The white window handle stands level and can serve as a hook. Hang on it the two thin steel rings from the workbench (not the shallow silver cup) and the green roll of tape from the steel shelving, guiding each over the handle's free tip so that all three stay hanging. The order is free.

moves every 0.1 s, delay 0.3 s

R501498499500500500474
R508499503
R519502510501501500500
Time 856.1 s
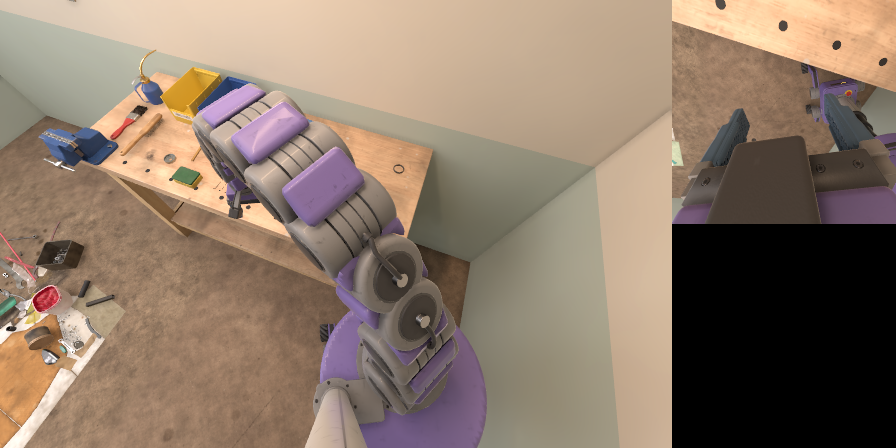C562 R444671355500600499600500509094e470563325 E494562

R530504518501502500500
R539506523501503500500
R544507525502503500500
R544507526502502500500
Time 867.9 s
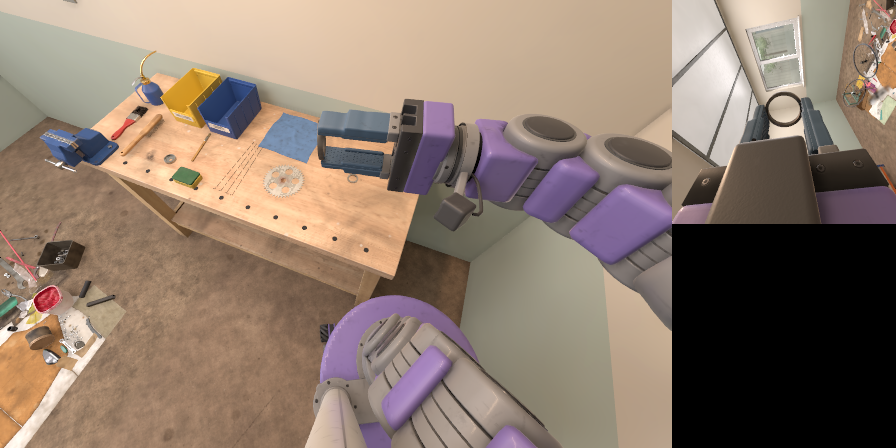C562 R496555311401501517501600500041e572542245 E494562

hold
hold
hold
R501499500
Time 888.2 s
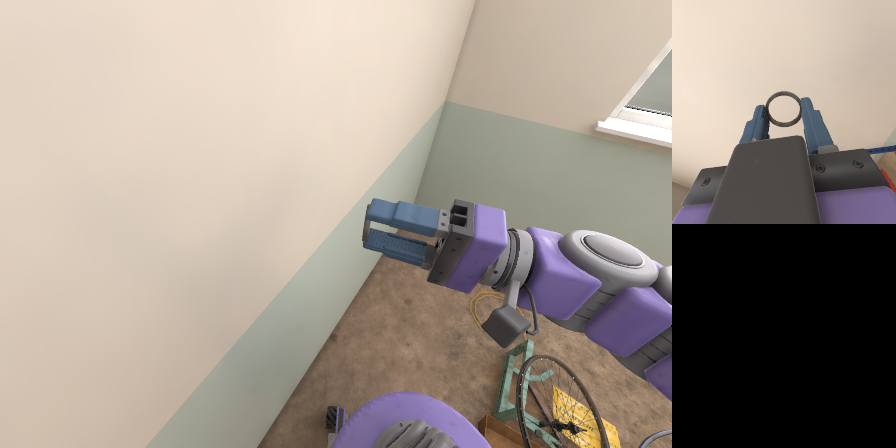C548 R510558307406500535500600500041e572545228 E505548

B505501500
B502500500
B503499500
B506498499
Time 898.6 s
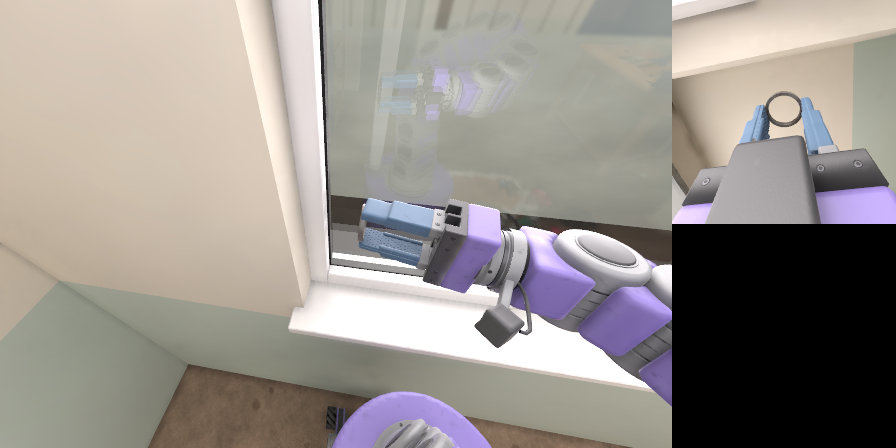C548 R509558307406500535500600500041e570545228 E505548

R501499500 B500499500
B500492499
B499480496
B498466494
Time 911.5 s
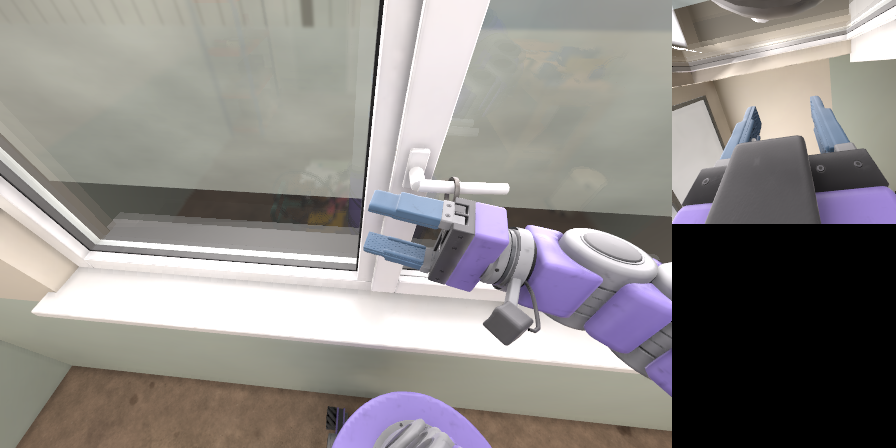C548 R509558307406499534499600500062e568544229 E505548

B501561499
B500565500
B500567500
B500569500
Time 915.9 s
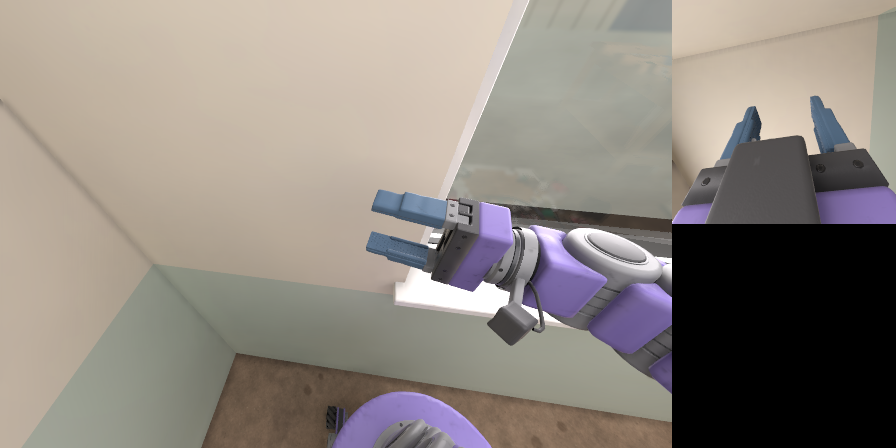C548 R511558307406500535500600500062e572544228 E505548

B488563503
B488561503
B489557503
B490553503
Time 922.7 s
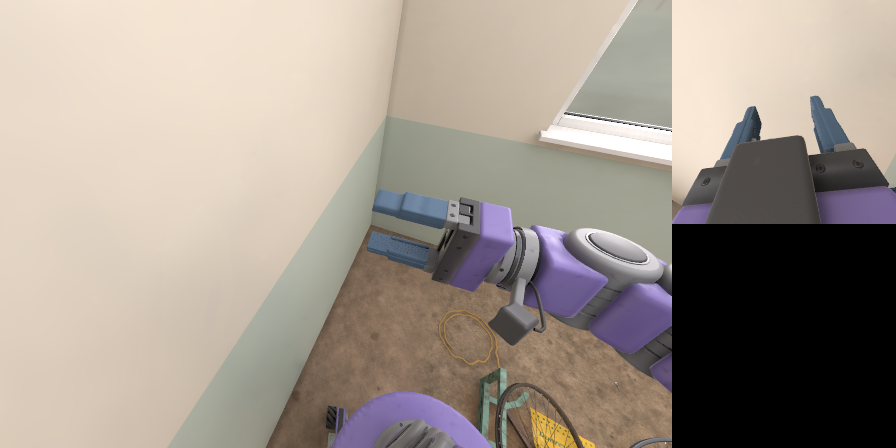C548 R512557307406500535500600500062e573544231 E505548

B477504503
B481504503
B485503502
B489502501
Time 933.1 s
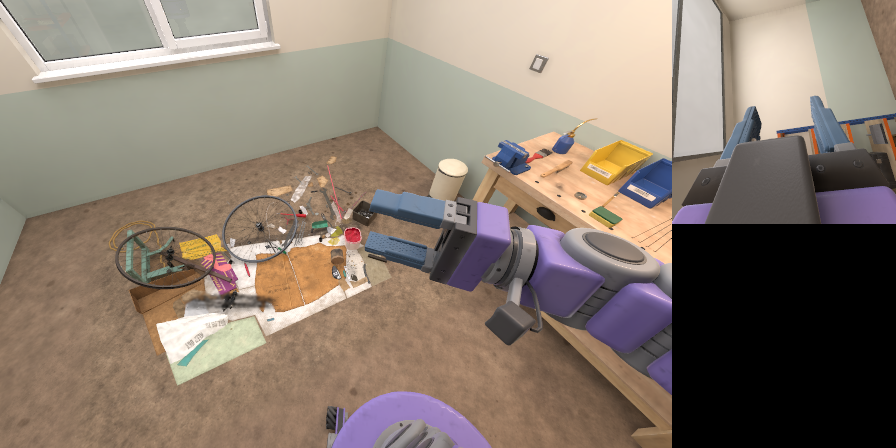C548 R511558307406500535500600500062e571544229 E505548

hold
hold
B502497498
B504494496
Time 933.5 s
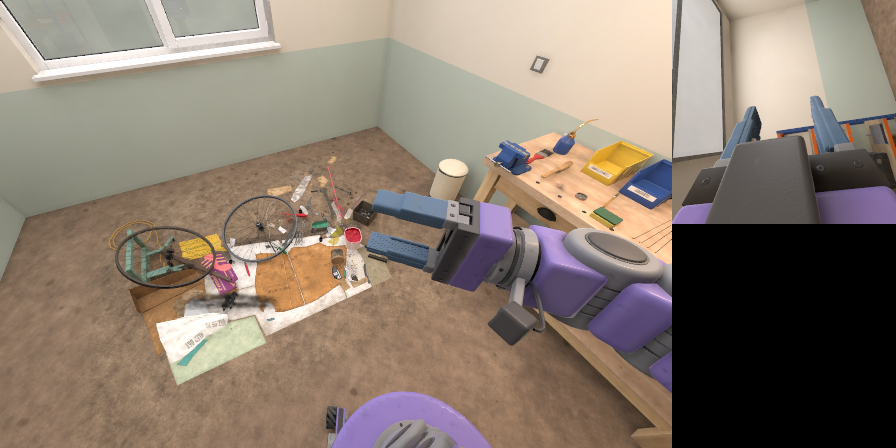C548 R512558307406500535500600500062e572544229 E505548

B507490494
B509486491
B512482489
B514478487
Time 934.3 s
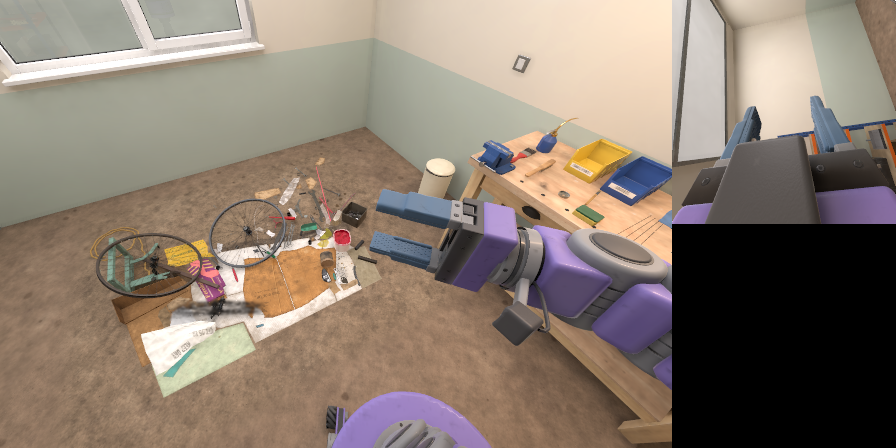C548 R513557307406500535500600500062e574544228 E505548

B525462476
B526458474
B528456473
B530452471
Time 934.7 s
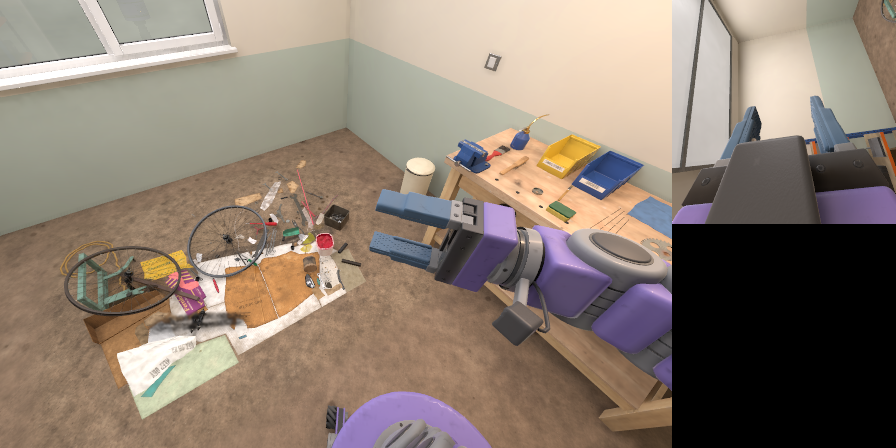C548 R513557307406500535500600500062e572544228 E505548

B531450470
B533447468
B534446467
B535444466
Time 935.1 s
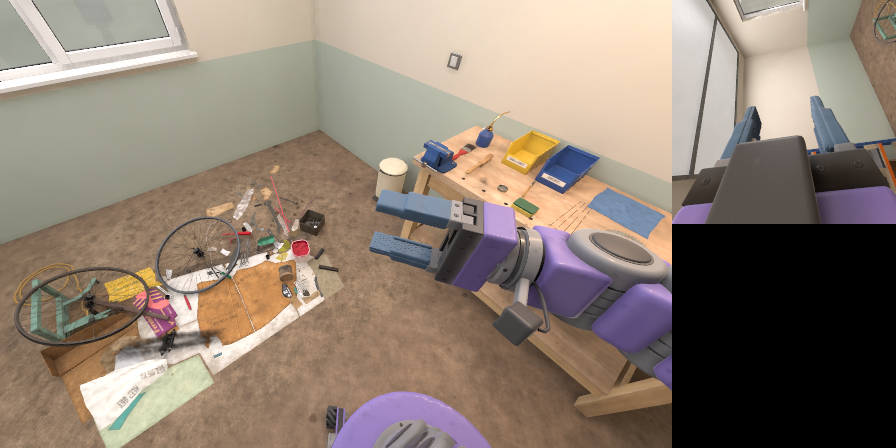C548 R513557307406500535500600500062e575544228 E505548

B536442464
B537441463
B538439463
B538438463
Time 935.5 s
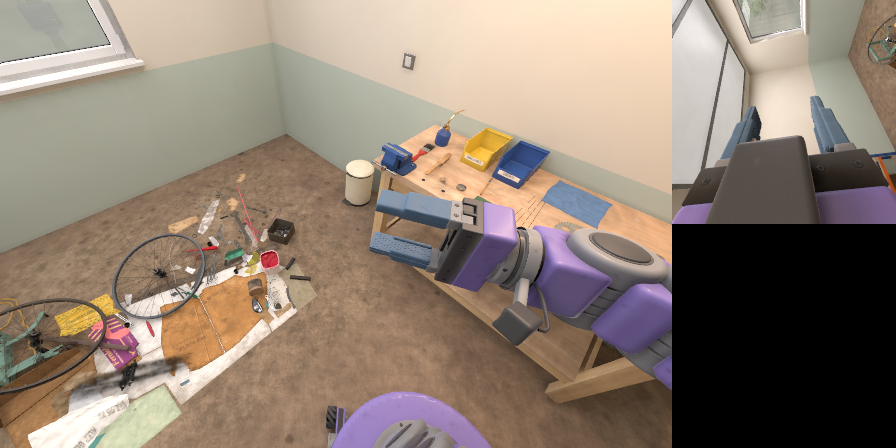C548 R513558307406500535500600500062e574544228 E505548

B539437462
B539436461
B539436461
B539436461
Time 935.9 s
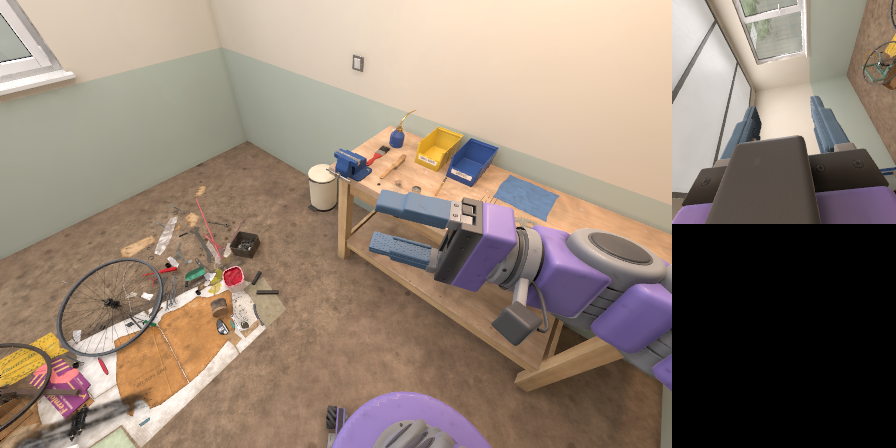C548 R512557307406500535500600500062e574544228 E505548

B540437461
B540437461
B539436461
B538437462
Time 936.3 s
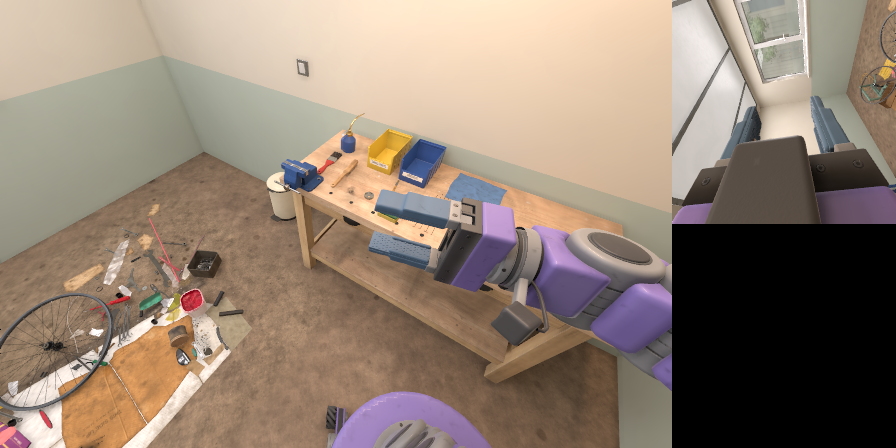C548 R512558307406500535500600500062e573544228 E505548

B538438462
B537440464
B537442465
B536443465
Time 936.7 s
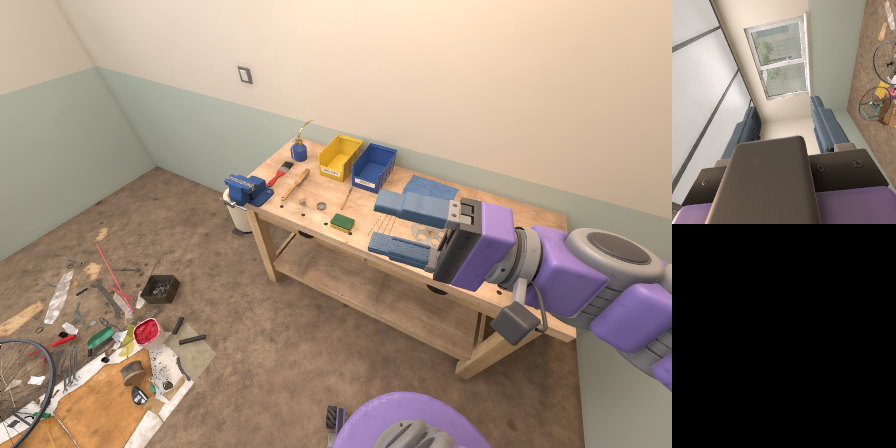C548 R512558307406500535500600500062e573544228 E505548

B534445466
B533446467
B531450469
B530452471
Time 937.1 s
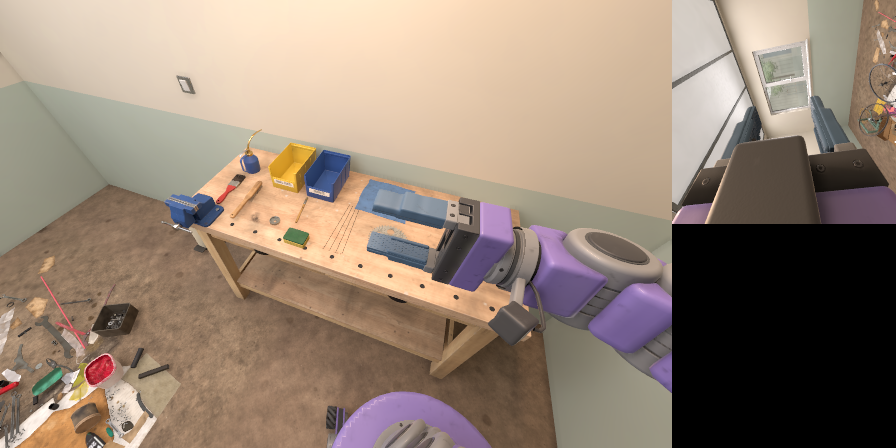C548 R512558307406500534500600500062e570544227 E505548

B529455473
B527457474
B525460475
B523464477
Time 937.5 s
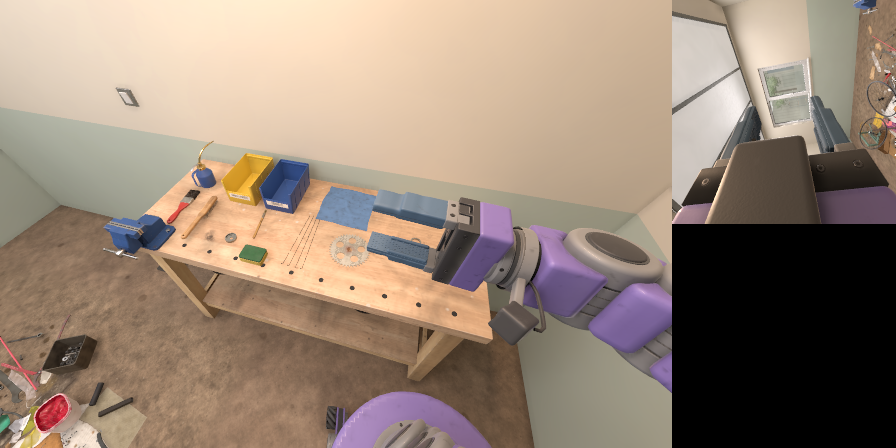C548 R512558307406500535500600500062e570544227 E505548

B522467479
B519470482
B517473484
B515477486
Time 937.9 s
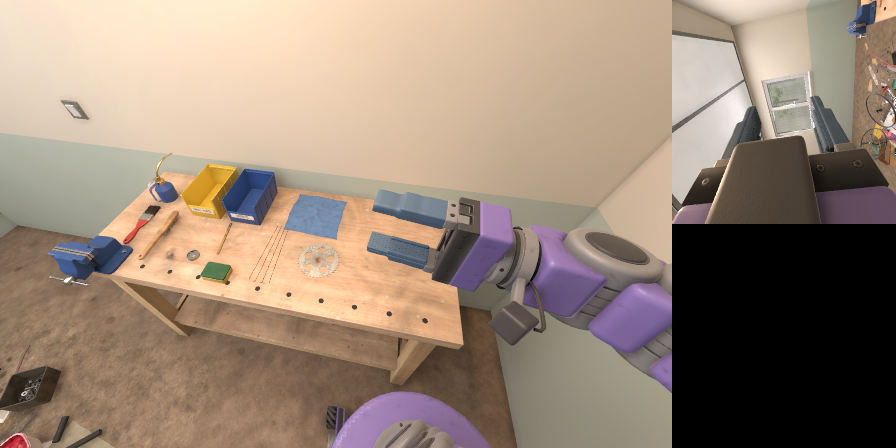C548 R511558307406500535499600500062e572544228 E505548

B513481488
B510485490
B507488493
B505492495
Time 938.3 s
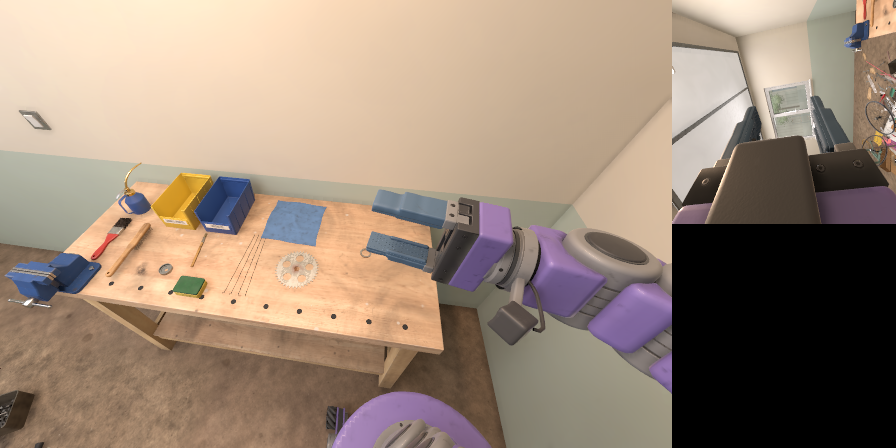C548 R511558307406500535500600500062e571544228 E505548

B503496497
hold
hold
R498499499
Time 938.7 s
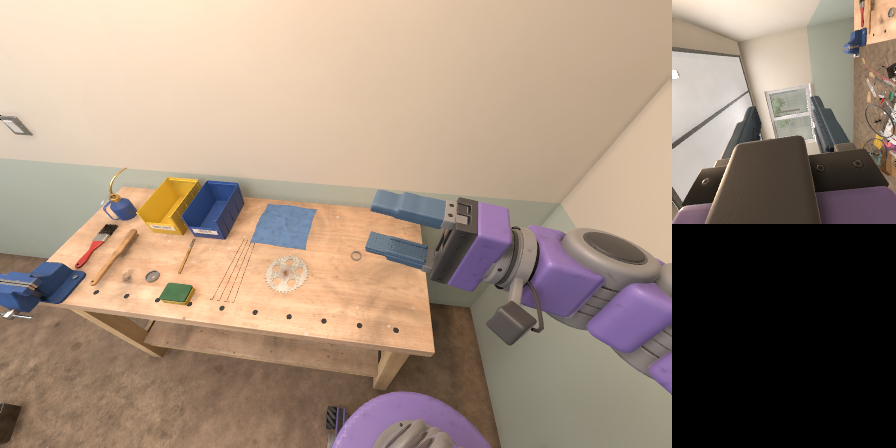C548 R511558307406500535500600500062e571544228 E505548

hold
hold
hold
hold
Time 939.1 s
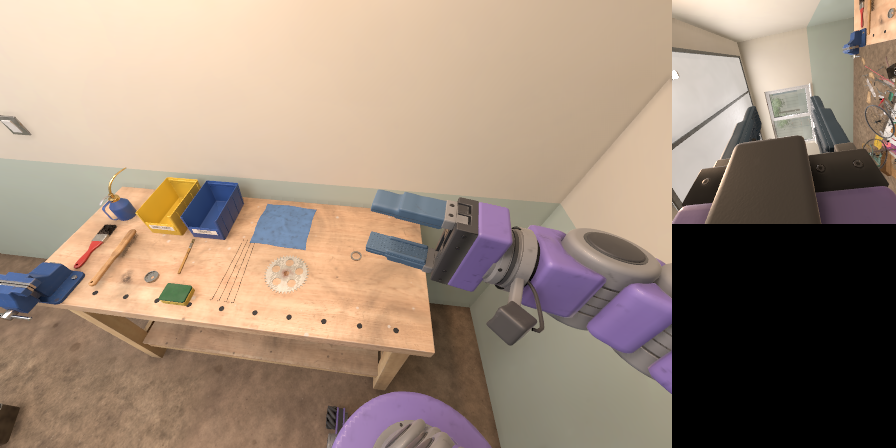C548 R511558307406500535500600500062e572544229 E505548

R500509509499500496504
R501521519498499493500
R501531528498498490500
R501537533497498487500
R500539534497499486500
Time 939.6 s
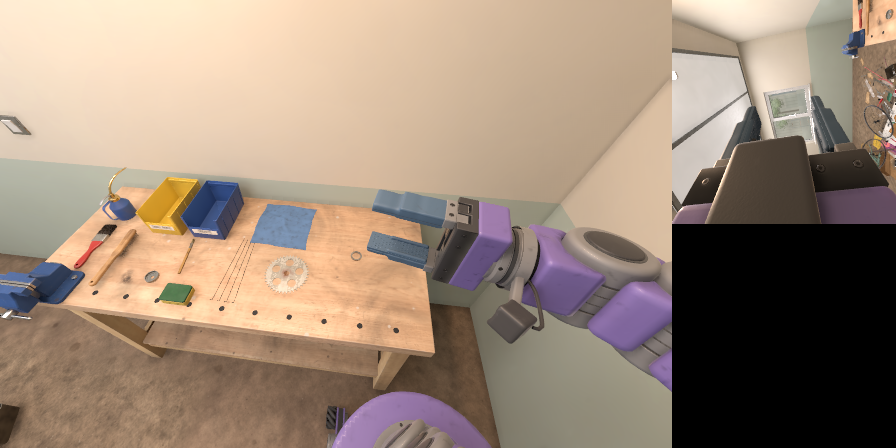C548 R512559309406502534502600500066e573544231 E505548

R501541535497499485500
R501540535497499485500
R501540535497500486500
R501540534497500486500
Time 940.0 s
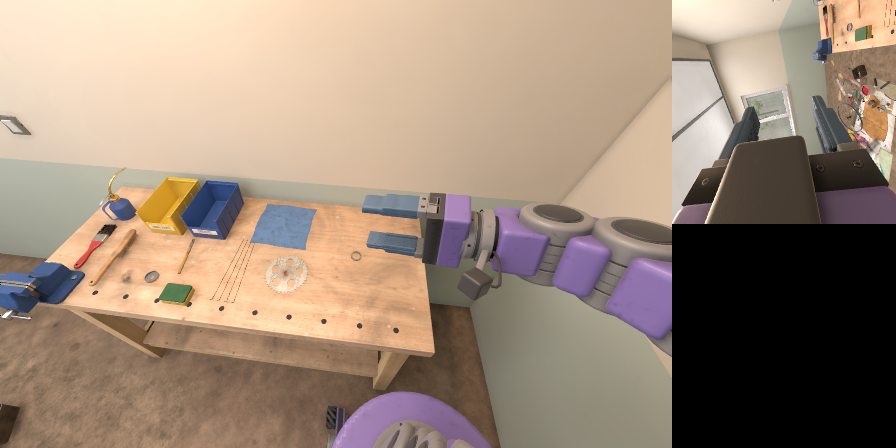C548 R512574322407519531519598496066e579541248 E505548

R501540534497499485500
R501541534497499485500
R501541534498499485500
R501541533498499486500
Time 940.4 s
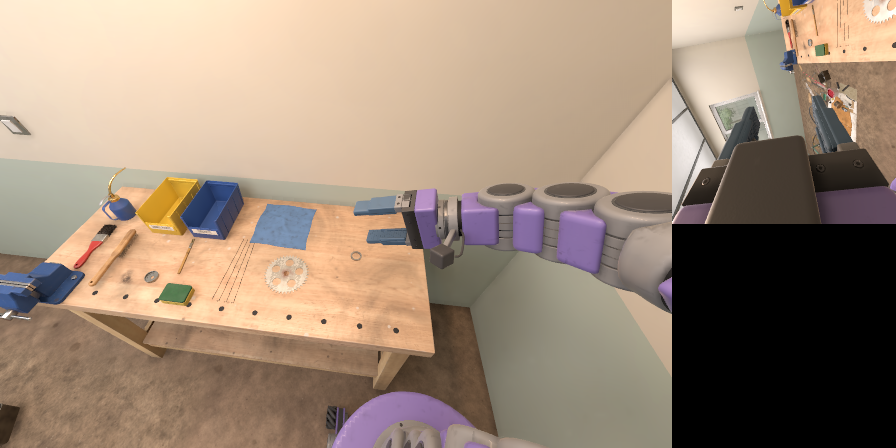C548 R513592337412539527539592492066e578539269 E505548

R501541531497499486500
R502542530497500485500
R502542530498500485500
R502544528498499486500
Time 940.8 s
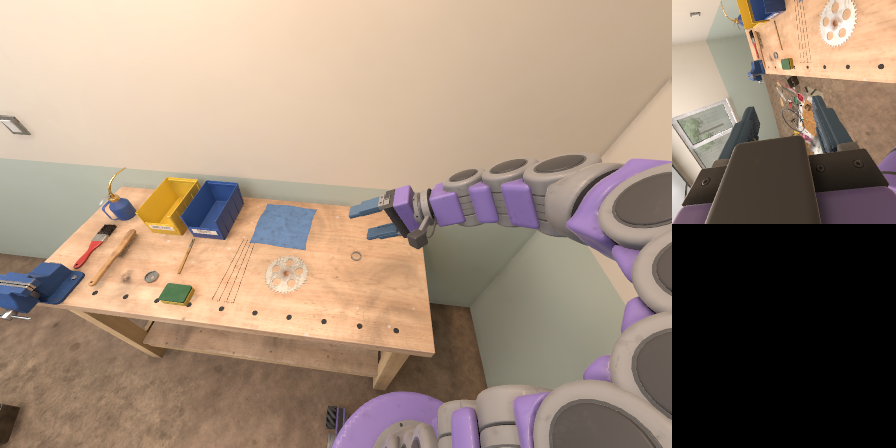C548 R514612354423560521559580490066e570540295 E505548

R502543528498499486500e470514542
R503544528497499486500
R502544526497499486500
R502546525498499486500
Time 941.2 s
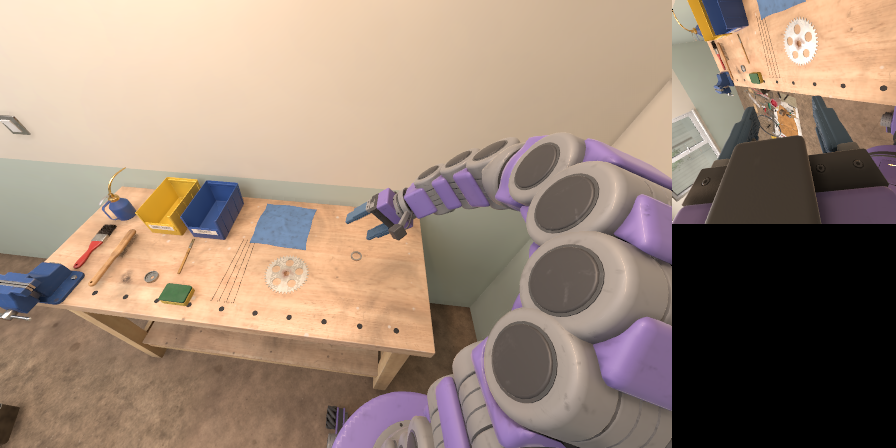C548 R515631367437575517575565488066e559545314 E505548

R503544525499499486500
R503546524498499486500
R503545525498499486500
R504545524498499486500
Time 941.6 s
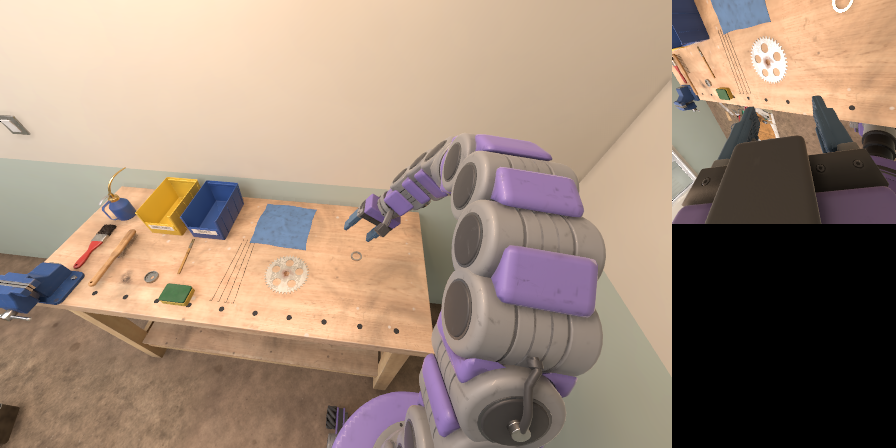C548 R517651379453587511587548487066e547556331 E505548

R504545523498498487500
R504544524498498487500
R504545525498499486500
R504545524499499486500
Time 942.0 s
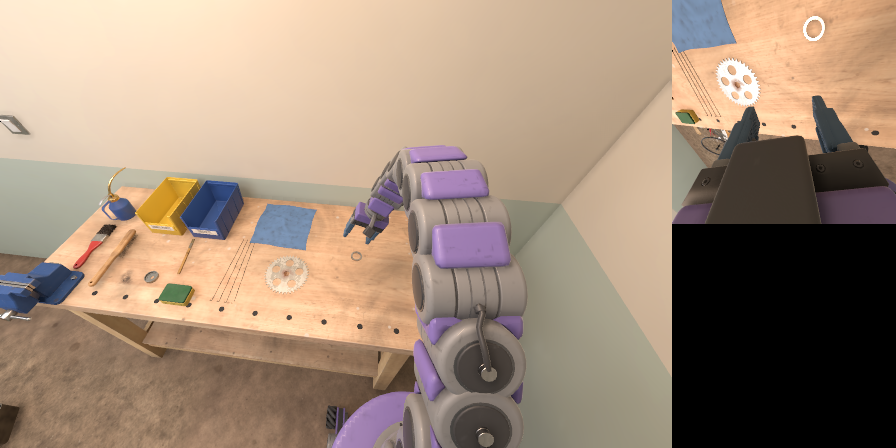C548 R518668389469595507594532488066e538566342 E505548

R503542523499499488500
R503534518499499490500
R503525514500499493500
R503512507501500496500
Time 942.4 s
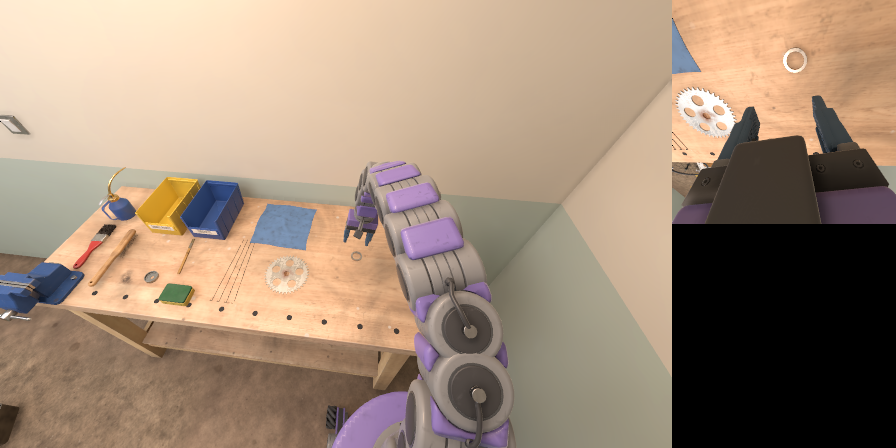C549 R520690401491600501599509490066e530591356 E505548

hold
hold
hold
R501499499
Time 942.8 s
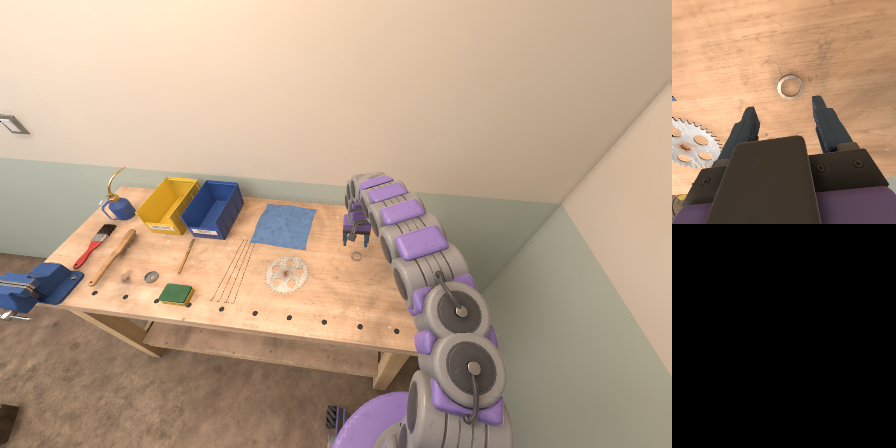C549 R521699407500600500600500491066e529600359 E505548

hold
R501499498
R502499497
hold
hold
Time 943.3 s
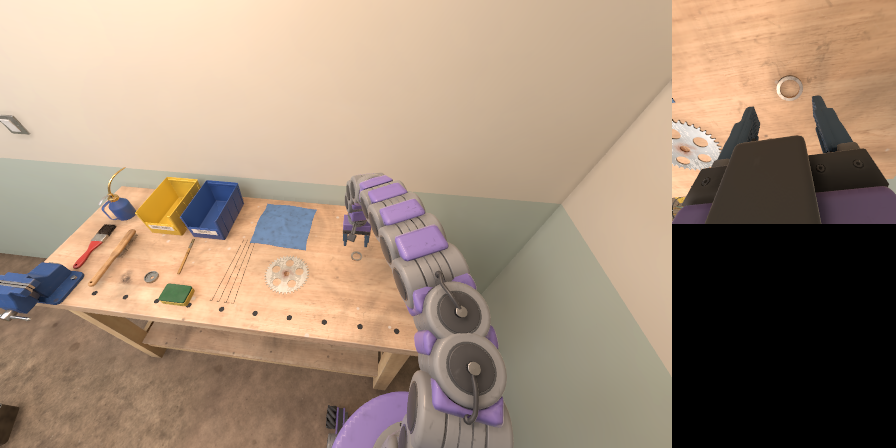C549 R521699407500600500600500491066e529600359 E505548

hold
R502508498
R504518496
R505526496
R504530496
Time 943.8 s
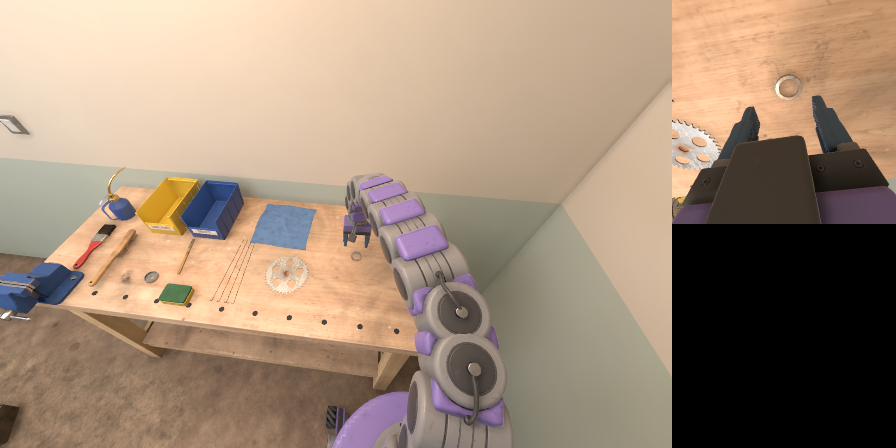C549 R521700406500600500600500491066e529600360 E505548

R502527496
R501519497
R501508499
R501502499
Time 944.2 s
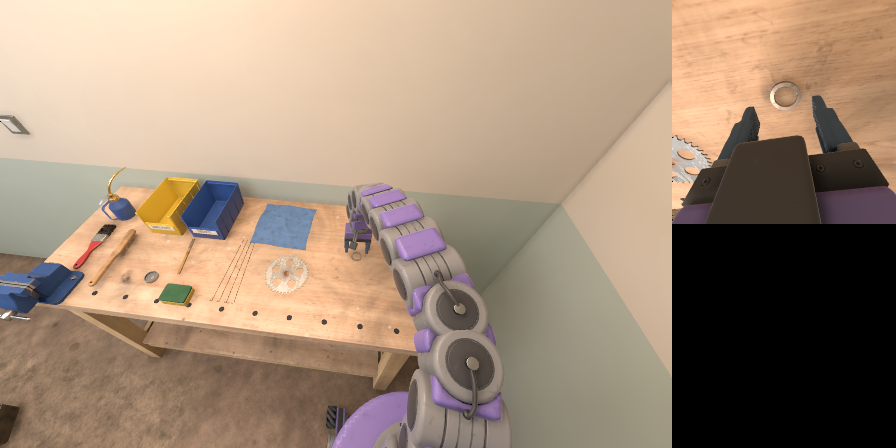C549 R523711405500600500600500491066e530607361 E505548

hold
hold
hold
R501500499
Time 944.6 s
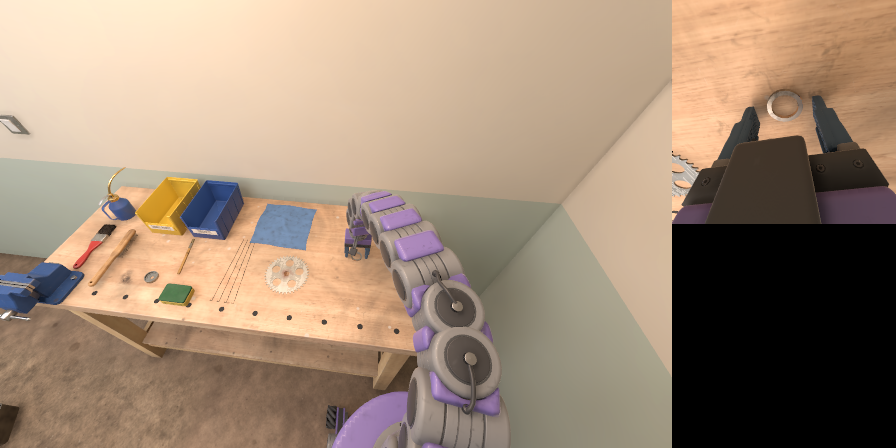C549 R523716405500600500600500491066e530611362 E505548

R501501499
R501501499
R501501499
hold
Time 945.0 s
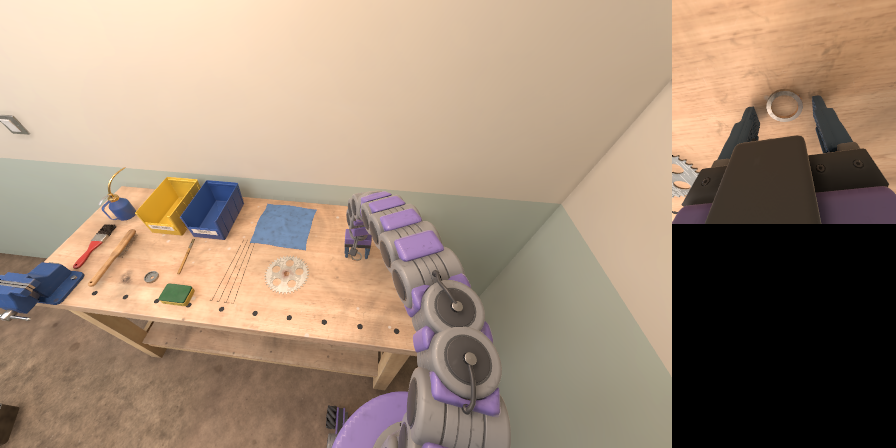C549 R523717405500600500600500491066e530612362 E505548

R501501499
R501501499
R501501499
R501500499
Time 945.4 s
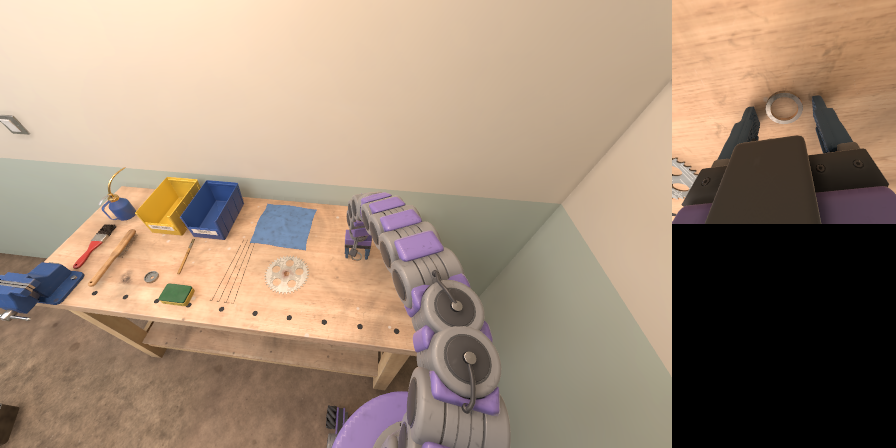C549 R523717405500600500600500491066e530613362 E505548

R500501499
R500501499
R501501499
R501498499
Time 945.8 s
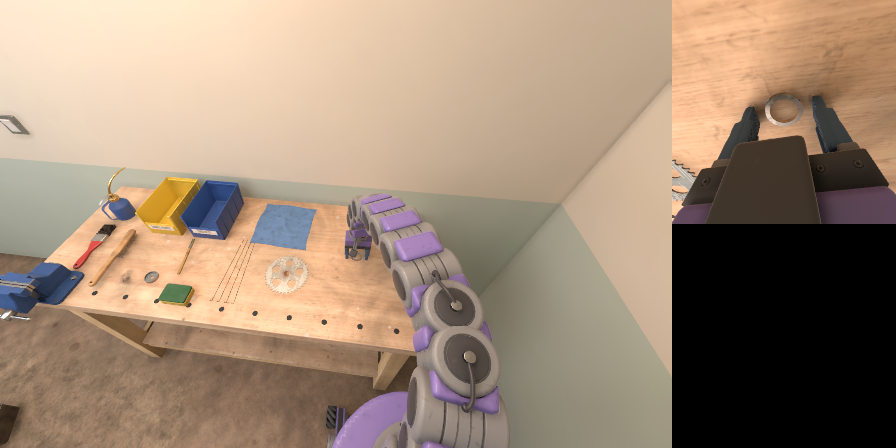C549 R523719405500600500600500490066e530614362 E505548

hold
hold
hold
hold
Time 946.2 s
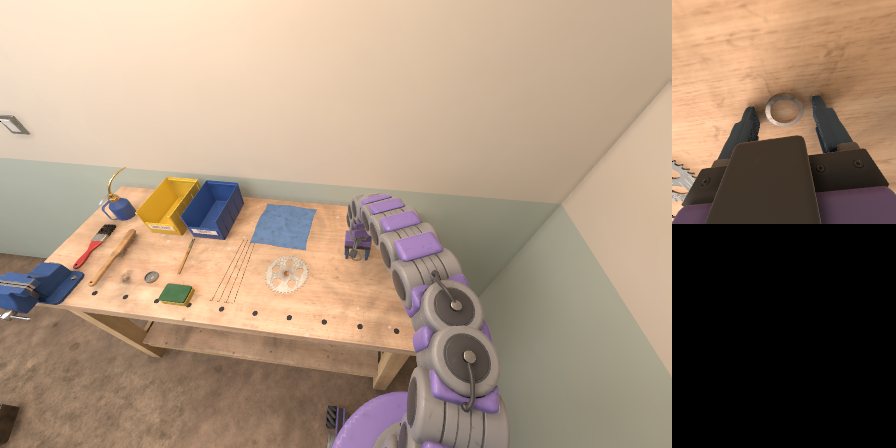C549 R523719405500600500600500491066e530614362 E505548

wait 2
R501498499500500500460
R501498499500500500460
R501498499500500501460
R501498499500500501460
R501499499500500500460
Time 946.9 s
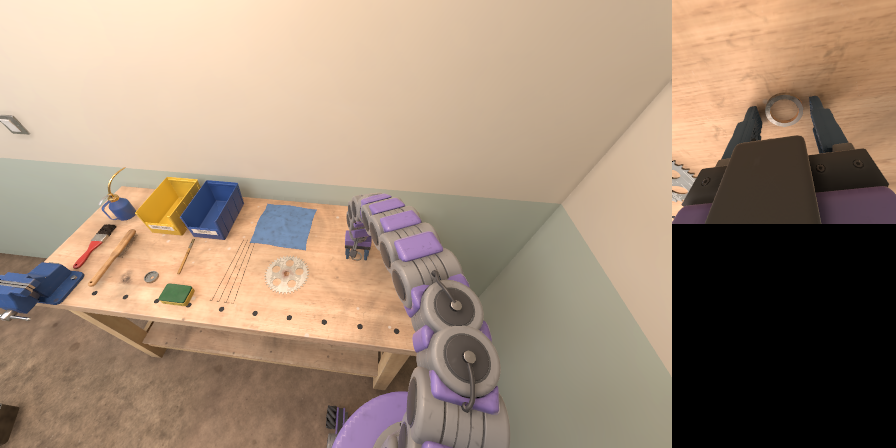C549 R523719405500600500600500491051e530614362 E505548

R500499499500500500490
R500499499500500500490
R501499499500500500490
hold
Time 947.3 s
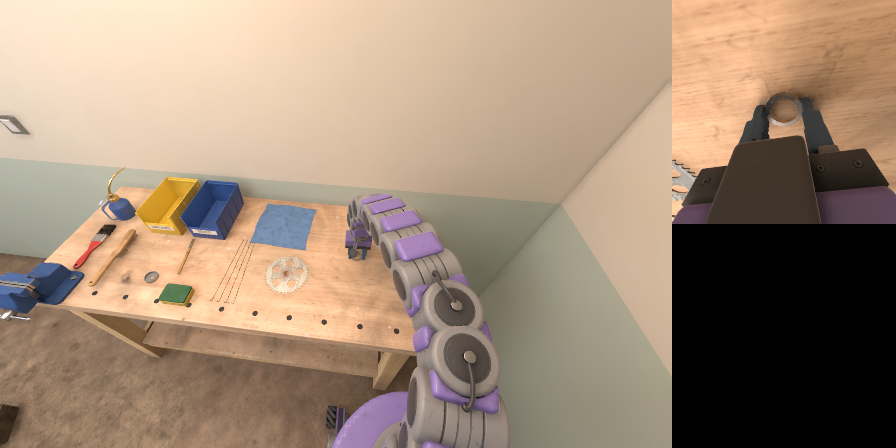C549 R523719405500600500600500491042e531614362 E505548

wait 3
R501485499
R500470498
R499457493500500502500
R499450489501500505500
R498448484501501508500
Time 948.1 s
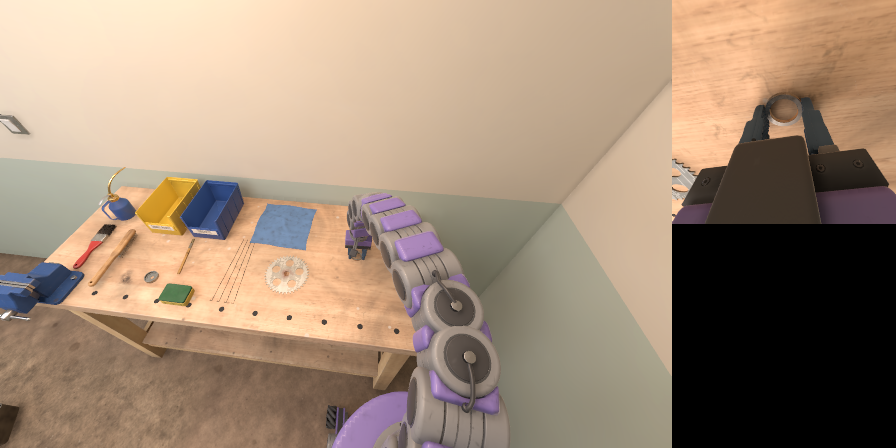C549 R523715405500600500600500490042e530609361 E505548

R497448479501501510500
R497450475502501512500
R496451472502502514500
R496452471502502515500
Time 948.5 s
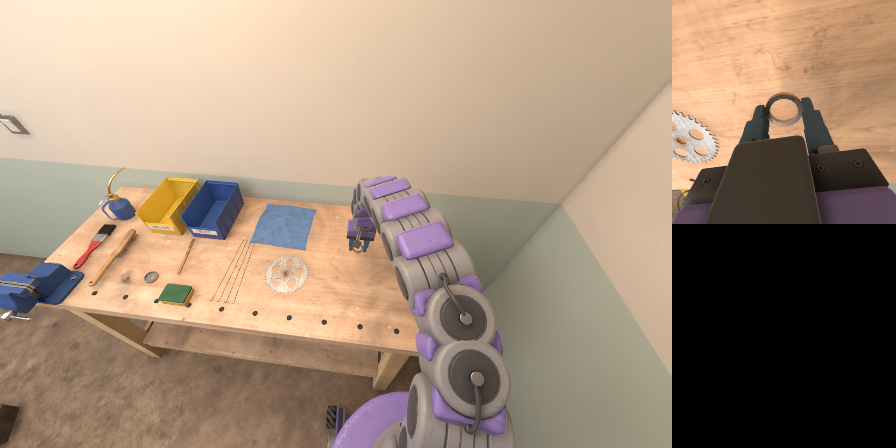C549 R522695400491600503599509490042e530587353 E505548

R496452471502501515500
R496452470502501515500
R496452470502502514500
R496451471502501515500
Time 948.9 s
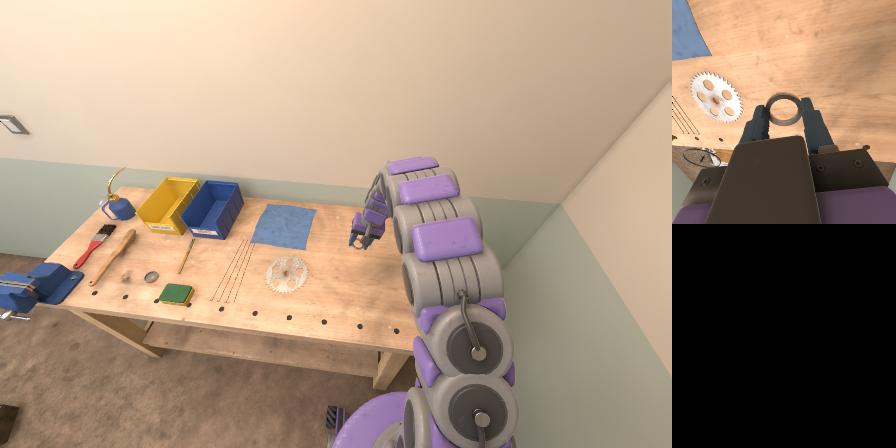C549 R520675388471595508595530488042e539567340 E505548

R496452470502501515500
R497451470503501515500
R497451469502501515500
R497451470502501515500
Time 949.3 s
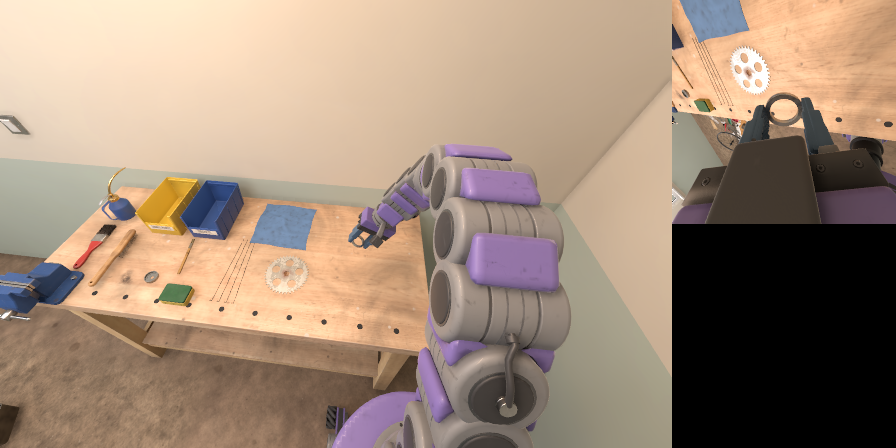C548 R517655375452587513586549487042e552554325 E505548

R497452469503501515500
R497452467503501515500
R497452466502501515500
R496453466502501515500
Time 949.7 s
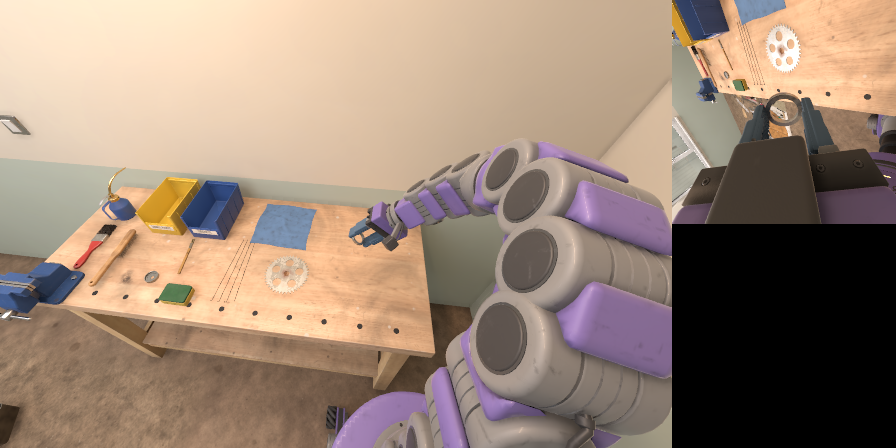C548 R516638365437576518575565488042e562547311 E505548

R496454466503501514500
R497453467503501514500e514493455
R497454466503501514500
R496453466503501515500
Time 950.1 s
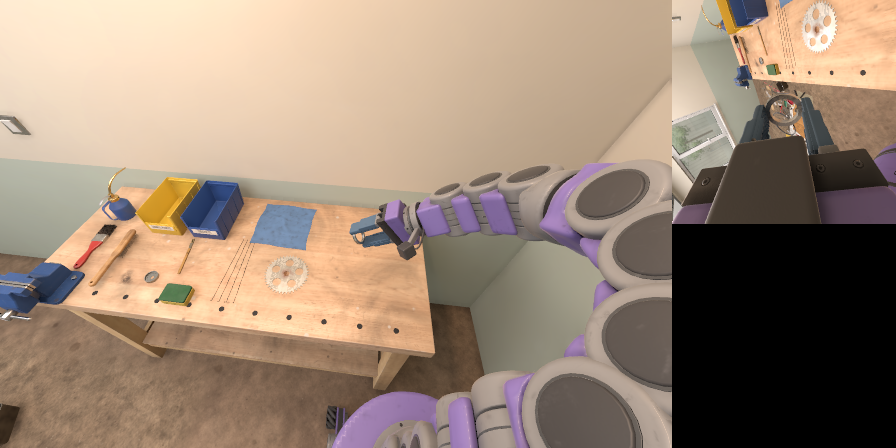C548 R513615349422558524557581490042e574541285 E505548

R497453466503501515500
R497453465503500514500
R497453464503500514500
R498453466503501514500
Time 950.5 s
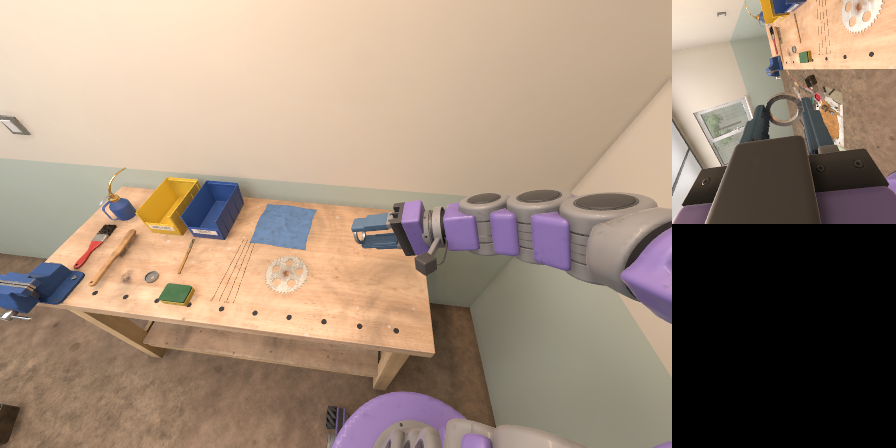C548 R512599337414542529542591492042e577540269 E505548

R498454466503501514500
R497453465503500515500e488503456
R497455465503500514500e485504459
R498462473503500511500e487505468
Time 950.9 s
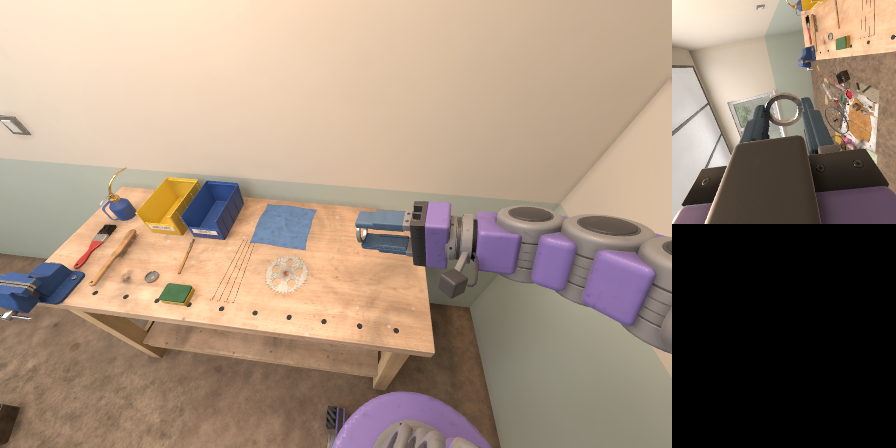C548 R511577321408521533520598496042e576541243 E505548

R499472480502500508500
R500485490501500505500
hold
R501498500501499501500
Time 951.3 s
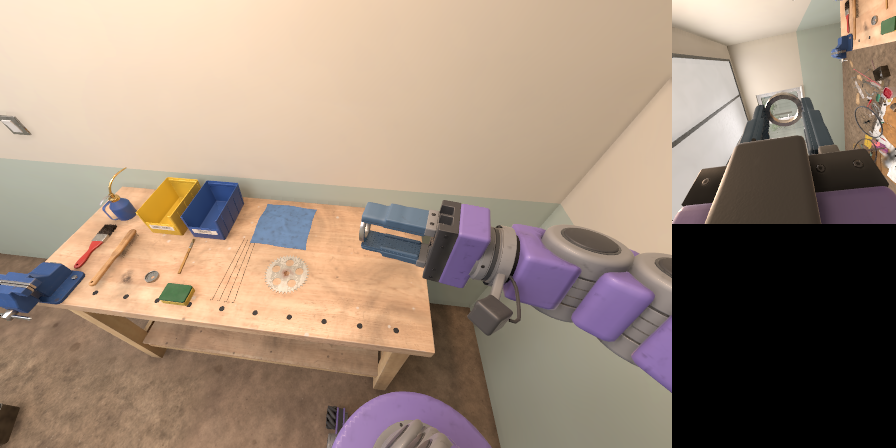C548 R510561309406505535505600499042e571542231 E505548

hold
hold
hold
B499502502
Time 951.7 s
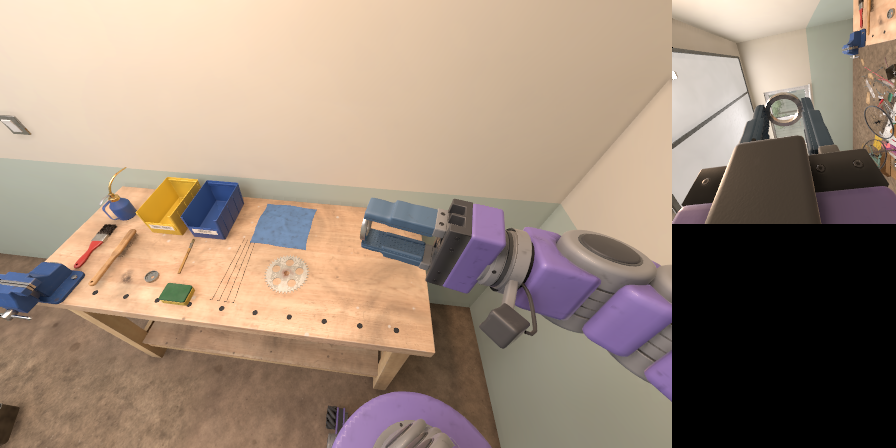C548 R510558307406500535500600500042e570543228 E505548

B497506504
B494511507
B492516511
B490520514
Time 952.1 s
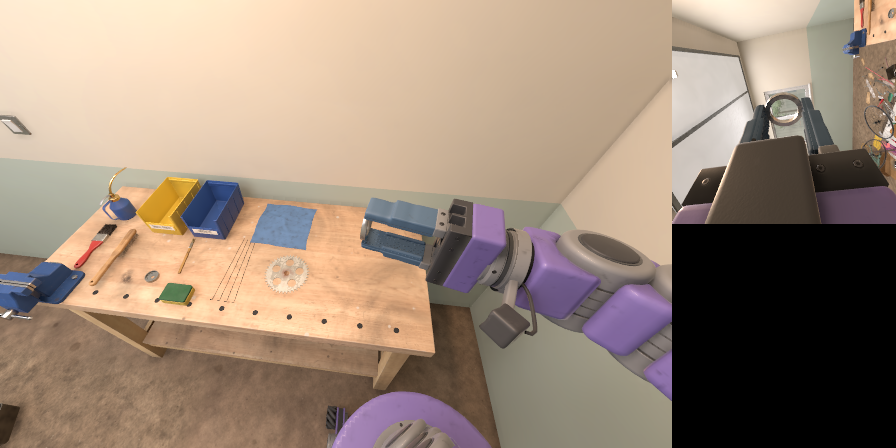C548 R509558307406500535500600501042e569543228 E505548

R495499499 B488523517
B485527520
B483532523
B481535526
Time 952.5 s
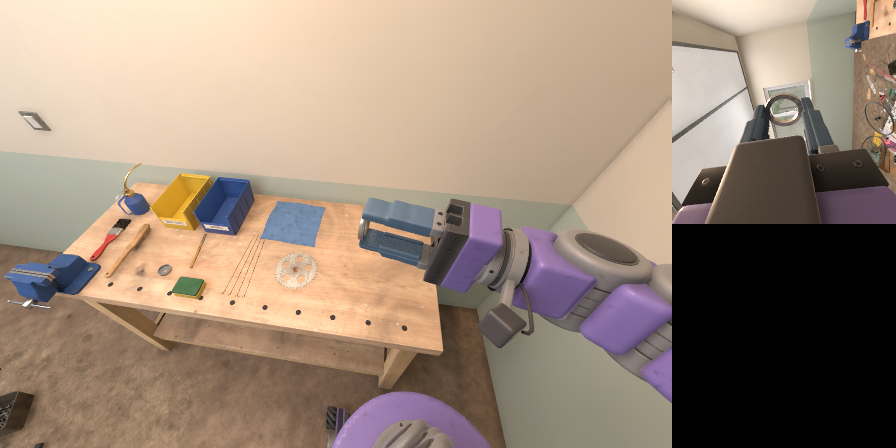C548 R508558307406500535500600501042e567543228 E505548

B478539529
B477542531
B475546533
B473549536
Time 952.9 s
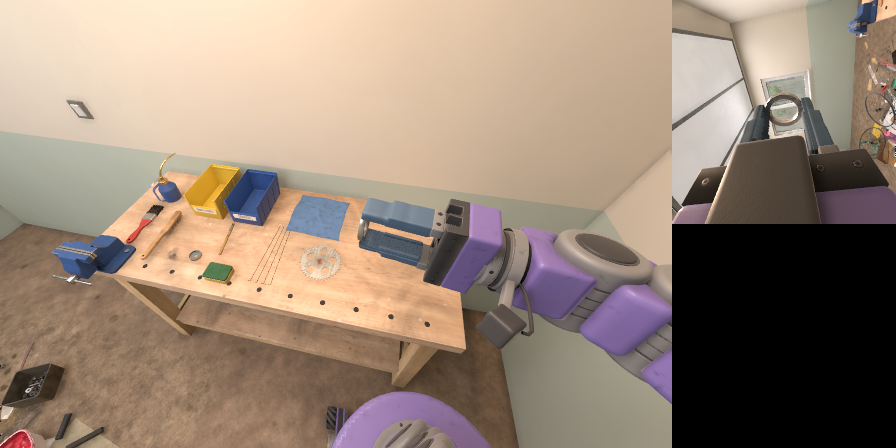C548 R509558307406500535500600501042e568543228 E505548

B471552538
B470554540
B469556541
B467558543
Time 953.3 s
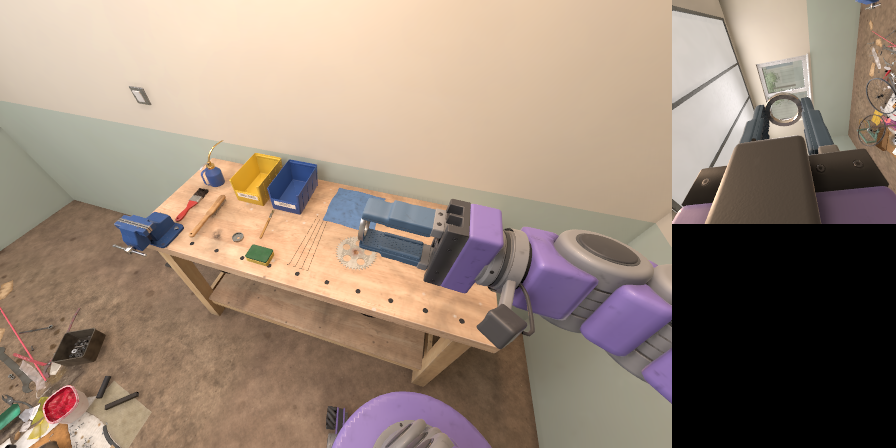C548 R509558307406500535500600501042e565543227 E505548

B466559544
B465561546
B464563547
B463564547
